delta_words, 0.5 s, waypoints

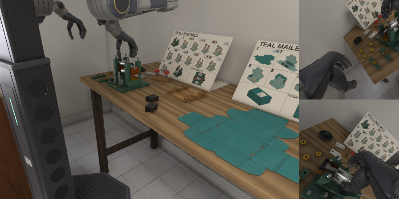R -128 247 1128, 0 100 2, 77 -1 64, 55, tips 15 12 124, 21 81 125, 4 82 126, -13 81 122, -27 84 109. L -423 169 1273, 0 100 0, -83 0 -56, 44, tips 15 -17 124, 21 -76 126, 4 -76 125, -13 -77 122, -28 -79 109. Base. Camera 411, 0 41 91, 100 0 0

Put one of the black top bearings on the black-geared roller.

R up 14 tipaway 0 open 1t500500500i500501500m500500500r500500500l500500500 L right 1 up 1 near 1 tipaway 0 open 1t500500500m500500500l500500500 B500500500
